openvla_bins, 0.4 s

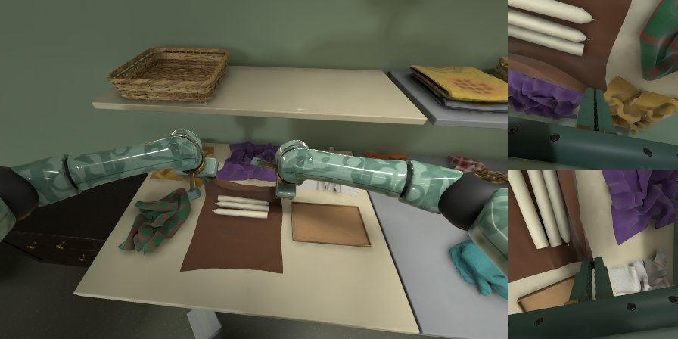R 81 53 628, -4 34 94, 8 -94 34, 6. L -154 28 645, 4 34 94, -100 -6 7, 2. Base. Head 6 46. Camera 1406, 0 -70 -72

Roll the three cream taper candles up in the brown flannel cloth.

127 140 116 127 128 127 15 126 141 117 128 128 128 5 128 128 128 128 128
